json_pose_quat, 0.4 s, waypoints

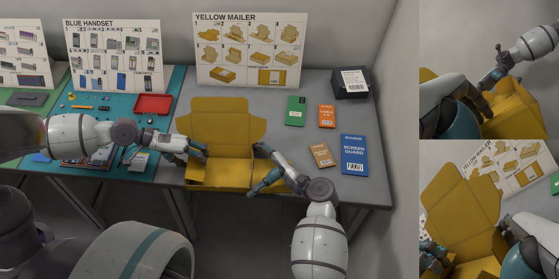R 590 -217 35, -21 92 -34, 97 23 0, 119, tips 21 -34 141, 30 154 137, 5 140 150. L 568 -35 51, 10 -45 -89, -20 86 -47, 53, tips 21 -20 153, 30 -93 154, 6 -93 154. Base. Camera 22 -358 986, 55 25 -79, 29 -95 -10
{"right": {"position": [0.590, -0.217, 0.035], "rotation": [0.449, -0.508, -0.642, -0.358], "gripper": 0.119, "thumb": [0.021, -0.034, 0.141], "index": [0.030, 0.154, 0.137], "middle": [0.005, 0.140, 0.150]}, "left": {"position": [0.568, -0.035, 0.051], "rotation": [0.027, -0.108, 0.965, -0.238], "gripper": 0.053, "thumb": [0.021, -0.020, 0.153], "index": [0.030, -0.093, 0.154], "middle": [0.006, -0.093, 0.154]}, "base": [0.000, 0.000, 0.000]}

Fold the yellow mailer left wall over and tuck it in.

{"right": {"position": [0.591, -0.222, 0.036], "rotation": [0.449, -0.509, -0.641, -0.358], "thumb": [0.022, -0.004, 0.153], "index": [0.029, 0.131, 0.146], "middle": [0.006, 0.131, 0.149]}, "left": {"position": [0.568, -0.038, 0.050], "rotation": [0.029, -0.108, 0.961, -0.255], "gripper": 0.035, "thumb": [0.022, -0.029, 0.152], "index": [0.030, -0.090, 0.154], "middle": [0.006, -0.092, 0.154]}}
